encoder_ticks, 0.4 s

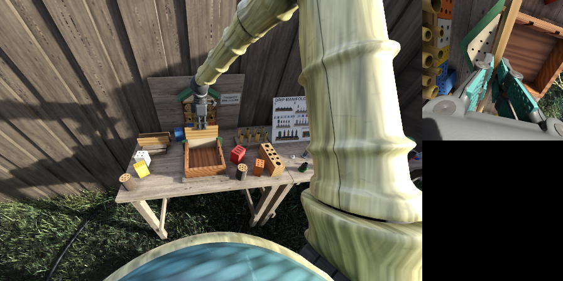R joints 140 9 17 99 -23 -46 123, 767 -143 197, -1 1 -100, -99 15 1, 9. Torso joints 663. Base. Camera 131 -23 669, 72 -20 -67, -27 -96 0
3643,2146,2240,3174,1785,1519,3447,9,663,0,0,2048

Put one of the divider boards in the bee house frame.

3636,2144,2236,3177,1785,1531,3446,0,664,0,0,2048
